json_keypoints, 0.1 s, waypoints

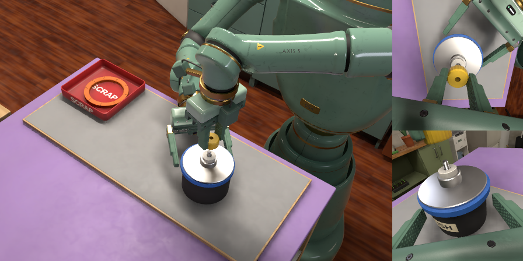R 534 -60 66, 57 76 -32, 80 -60 0, 110. L 555 -29 173, 0 -1 -100, -99 15 0, 32. Base. Camera 1065 325 847, -54 -42 -73, -66 75 6
{"right": {"points": [465.0, -151.3, 104.1, 481.9, -21.3, 66.0, 585.6, -99.6, 66.5]}, "left": {"points": [555.9, -27.8, 293.0, 529.7, -25.4, 173.0, 581.2, -33.2, 172.9]}, "base": [0.0, 0.0, 0.000]}

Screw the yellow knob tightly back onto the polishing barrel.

{"right": {"points": [471.4, -142.4, 100.4, 488.4, -12.5, 62.3, 592.1, -91.0, 62.7]}, "left": {"points": [554.9, -28.1, 287.7, 533.8, -26.6, 167.7, 575.5, -32.9, 167.7]}, "base": [0.1, 0.0, -0.001]}
